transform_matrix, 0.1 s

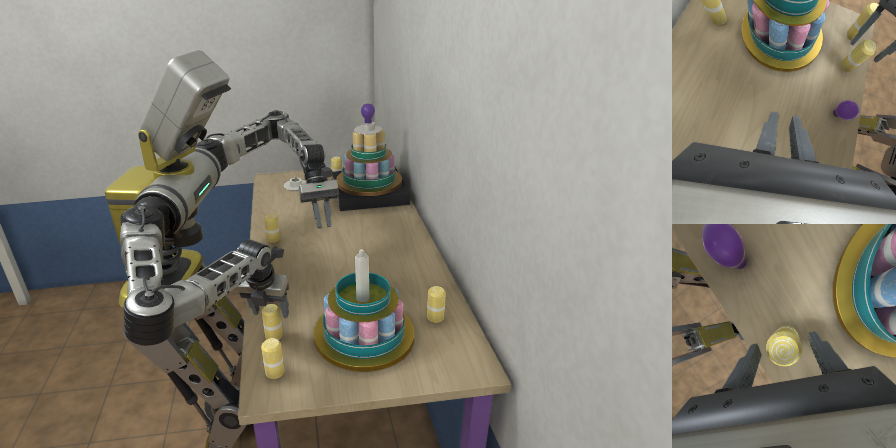R 309 -172 888, 2 26 -97, 100 -7 0, 68. L 404 130 976, 20 -55 -81, -94 -35 0, 18. Base. Camera 651 -1176 1707, -14 86 -48, 99 14 -5
right matrix: 0.071 0.997 0.016 0.309 0.963 -0.073 0.260 -0.172 0.260 -0.003 -0.966 0.888; gripper: 0.068
left matrix: 0.281 -0.938 0.201 0.404 -0.760 -0.346 -0.551 0.130 0.586 0.002 -0.810 0.976; gripper: 0.018
base: 0.000 0.000 0.000

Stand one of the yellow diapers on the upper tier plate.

right matrix: 0.070 0.997 0.018 0.309 0.963 -0.073 0.260 -0.172 0.260 -0.001 -0.965 0.883
left matrix: 0.282 -0.938 0.199 0.404 -0.760 -0.345 -0.551 0.130 0.586 0.004 -0.810 0.976
